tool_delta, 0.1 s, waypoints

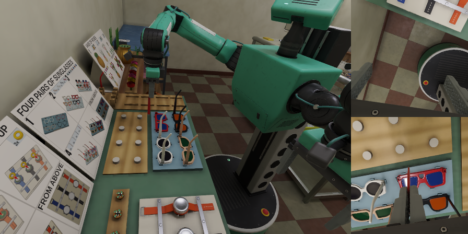R -59 356 668, -1 100 1, -12 -1 99, 3. L 292 301 215, 0 100 0, -30 0 95, 110. Base. Camera 524, 6 57 82, 99 -11 0

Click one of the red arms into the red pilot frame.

R468464517500499500497 L500500500500500500500
